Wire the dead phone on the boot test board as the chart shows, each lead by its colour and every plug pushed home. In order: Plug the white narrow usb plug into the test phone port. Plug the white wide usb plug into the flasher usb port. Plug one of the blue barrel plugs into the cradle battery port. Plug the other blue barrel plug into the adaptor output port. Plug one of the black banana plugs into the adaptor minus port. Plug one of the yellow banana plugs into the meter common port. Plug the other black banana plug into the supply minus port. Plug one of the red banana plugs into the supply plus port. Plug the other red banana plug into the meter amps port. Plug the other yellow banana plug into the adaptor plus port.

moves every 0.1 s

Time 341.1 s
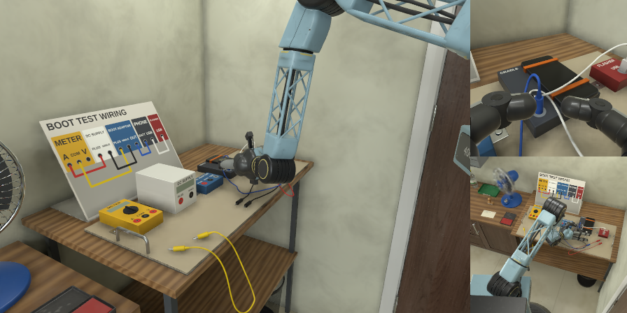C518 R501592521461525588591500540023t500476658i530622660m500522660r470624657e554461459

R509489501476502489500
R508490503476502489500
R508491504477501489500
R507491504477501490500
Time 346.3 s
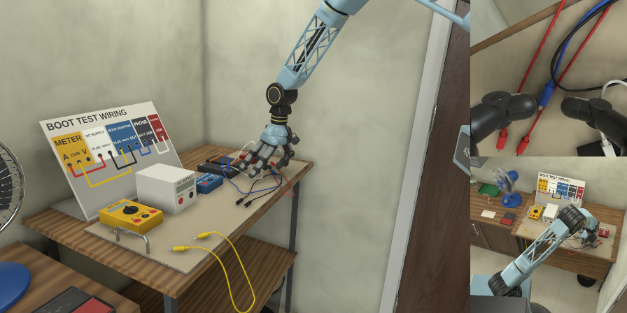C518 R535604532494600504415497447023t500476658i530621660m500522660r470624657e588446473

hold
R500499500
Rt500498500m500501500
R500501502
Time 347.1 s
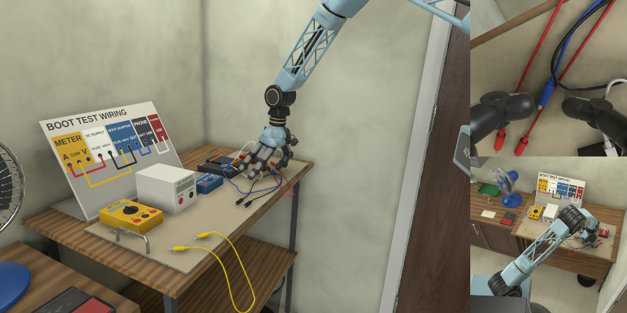C518 R535606533494600505416497447026t500474657i530621660m500523660r470624657e587448473

R501505501500500500500
R499505499
R499505499
R501503500
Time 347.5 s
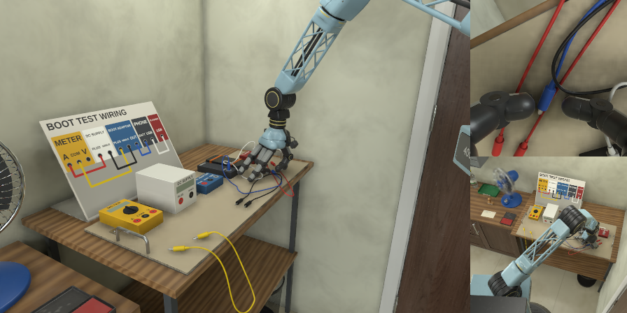C518 R535608533494600505415497447026t500474657i530621660m500523660r470624657e587449474

R501503500
R500502500
R500502500
R500502500
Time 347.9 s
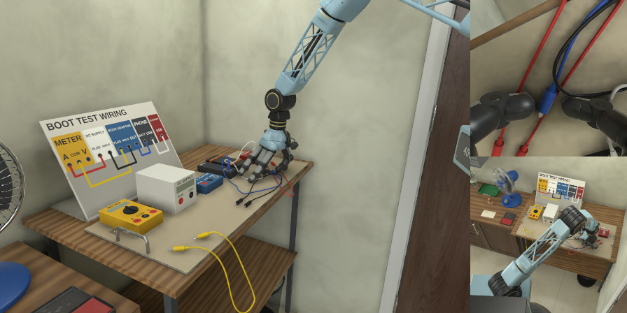C518 R535609533494600505415497447026t500474657i530621660m500523660r470624657e587450475

R500502500
R500503500r500501499
R500500500t500500501i500503498
Ri500503497m500500501
Ri500504496
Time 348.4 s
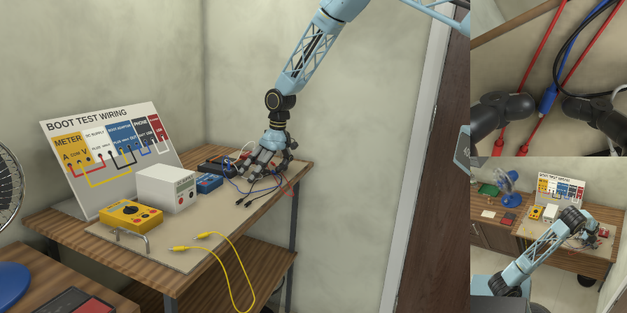C518 R535609533494600505415497447026t500474657i530623659m500523659r470625656e587450475

Ri500502498
hold
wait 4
R501499498m500501500
R502498496
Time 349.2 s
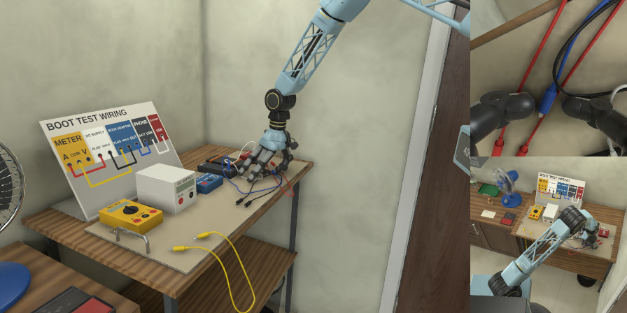C518 R535609533494600505415498447026t500474658i530625656m500523660r470625656e587449474

R503498495
R503498496r500499501
R502498497
hold
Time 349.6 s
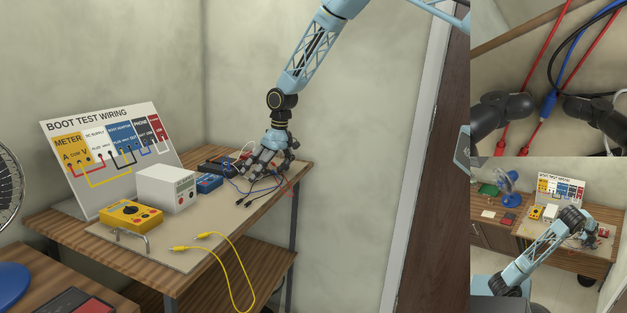C518 R536608531494600505415498447026t500474658i530625656m500524660r470625657e587448474

hold
hold
R501500499497499503500t500504500m500496500
R501500500496499506500t500505500m500495500
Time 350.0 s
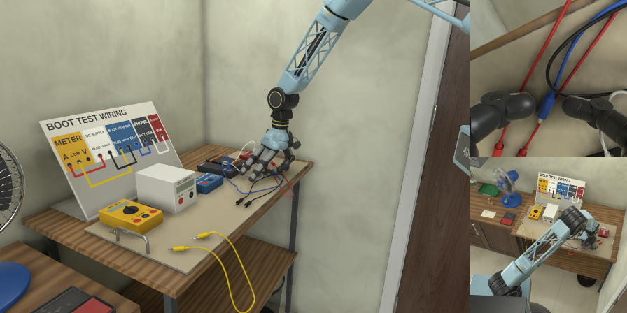C518 R536608531491600502416494446024t500476658i530625656m500522660r470624657e589448475

R501499501497500505500m500495500
R499499500t500504500m500495500
Rt500503500m500495500
Rt500503500m500495500
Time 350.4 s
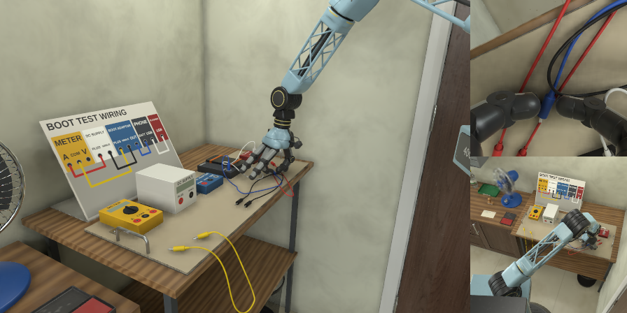C518 R536608531488599501416490446013t500480658i530625656m500516660r470624657e594449477

R501501500t500504500m500495500
Rt500504500m500495500
Rt500504499m500495500
R500500500t500505499m500499500
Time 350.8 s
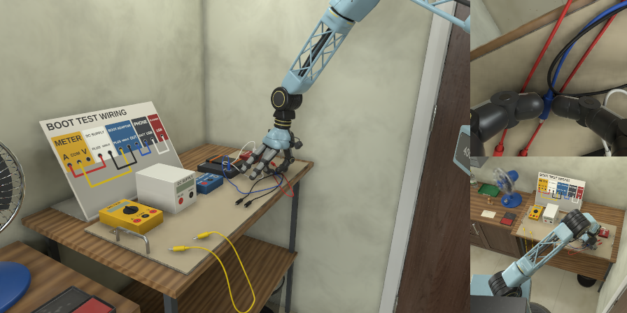C518 R536608531488599501416490446006t500483659i530625656m500512661r470624657e594449477

Rt500505496i500497503m500491495r500498502
Rt500510493i500493506m500483489r500493506
R500499500t500514490i500493506m500476484
R500497500t500514491i500492506r500492506
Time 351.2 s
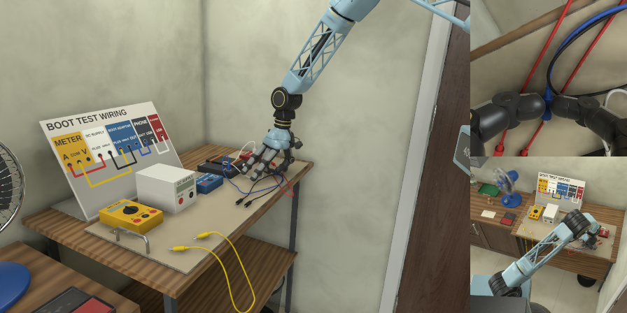C518 R536608531488599501416490446004t500484658i530620661m500511660r470619662e594449477

R500495500i500492506r500492506
R500495500i500492506r500492506
Ri500492505r500492505
Ri500492505r500492505
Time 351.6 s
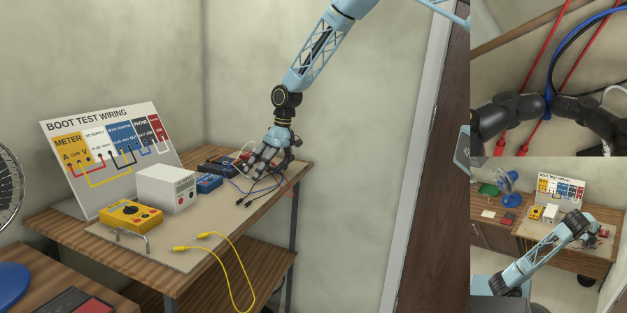C518 R536606531488599501416490446003t500484658i530609669m500511660r470609669e595448477

Ri500492505r500492505
Rt500515491i500492505r500492505
R500497499500499500500i500492505
R499485497498496499500
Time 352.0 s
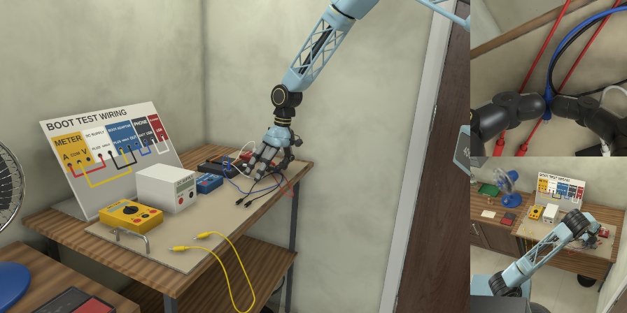C518 R536605531488599500417490445003t500485658i530600674m500511660r470600674e595448477

R497473495496492497500
R495468491494485494500
R492471487492479492500i500501499m500476484
R491475485491476489500
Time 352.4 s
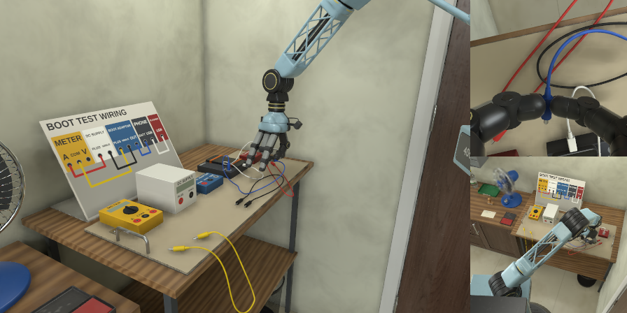C518 R534594527496600491429491430003t500485658i530598676m500511660r470600675e596444475

R490477484491474487500
R489478483492474486500i500498500
R488479483493474486500
R488480483495474485500i500496501
